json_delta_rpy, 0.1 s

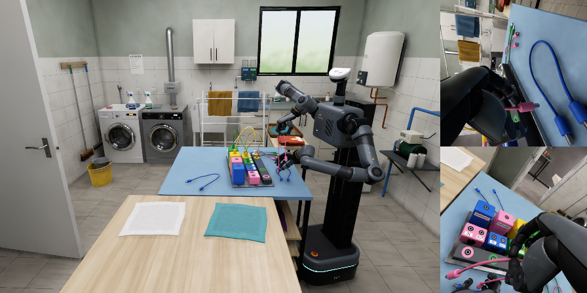R 480 117 290, 1 1 -100, 89 -46 0, 0, tips 17 36 109, 24 50 110, 6 45 64, -14 43 56. L 471 103 78, 63 -24 -74, 25 96 -10, 31, tips 17 -23 123, 26 -70 125, 6 -71 124, -15 -70 121. Base. Camera 1151 1431 736, -21 -92 -34, -98 22 0

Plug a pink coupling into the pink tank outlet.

{}
